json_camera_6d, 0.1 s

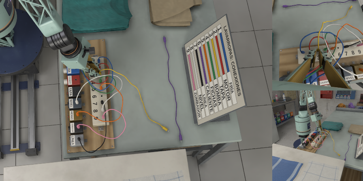R -187 -87 1731, 32 36 88, -16 93 -32, 11. Base. Camera 1686, 4 -34 -94
{"arm": {"position": [-0.187, -0.087, 1.731], "rotation": [0.934, 0.037, -0.356, -0.159, 0.934, -0.320], "gripper": 0.011}, "base": [0.000, 0.000, 0.000]}

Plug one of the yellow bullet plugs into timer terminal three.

{"arm": {"position": [-0.187, -0.083, 1.743], "rotation": [0.936, 0.041, -0.348, -0.160, 0.934, -0.319], "gripper": 0.000}, "base": [0.000, 0.000, 0.000]}
